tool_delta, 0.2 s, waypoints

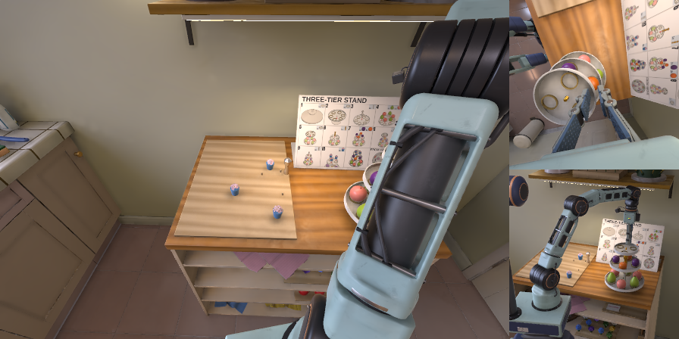R 423 347 510, -1 100 0, 1 0 100, 20. Base. Camera 620, 0 67 74, 100 0 0

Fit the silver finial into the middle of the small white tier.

R506503471502500500500 B501500500
